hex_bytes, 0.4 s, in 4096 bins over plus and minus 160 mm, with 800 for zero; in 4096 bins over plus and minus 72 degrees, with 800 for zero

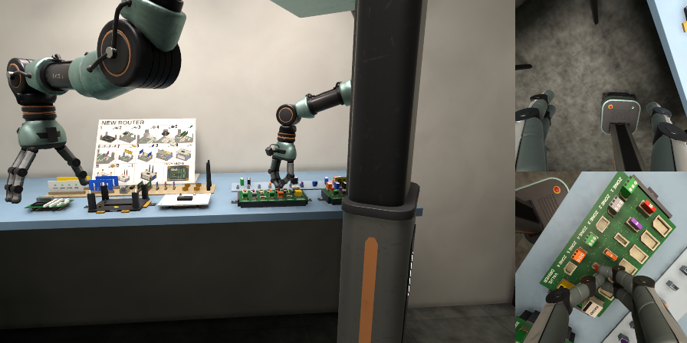R 75 275 1044, -12 99 1, -69 -9 71, 0, tips 0 -3 143, 12 4 145, -12 5 145. L -459 179 677, 0 100 0, 49 0 87, 126, tips 0 75 145, 12 -74 147, -12 -74 147. Base. Camera 334, 0 21 98, 100 1 0

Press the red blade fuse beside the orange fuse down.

7FE7F3821800800800FFB80081B7F28007E27F58007EB7F8800800800800800800000800800800800800800800800800800800800
